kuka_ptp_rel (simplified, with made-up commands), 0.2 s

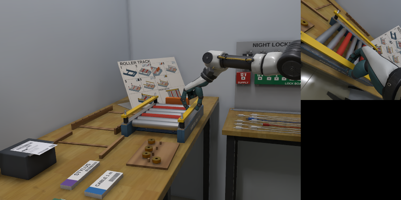R joints 35 39 53 46 -58 -25, 549 -563 89, 2 -1 -100, 100 -2 2, 25, tips 15 26 125, 23 66 125, 6 66 126, -10 43 56, -22 42 51. Torso joints 409. Base. Camera 310 523 380, 36 -91 -22, -93 -36 -4

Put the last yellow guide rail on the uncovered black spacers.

GRIP(32.0)
SET_thumb({thumb_x -0.1, thumb_y -1.0, thumb_z 0.0})
SET_index({index_x 0.9, index_y 0.2, index_z 0.0})
SET_middle({middle_x -0.1, middle_y 1.3, middle_z -0.1})
SET_ring({ring_x 0.1, ring_y -1.0, ring_z 4.1})
SET_little({little_x -0.3, little_y -0.7, little_z 3.8})
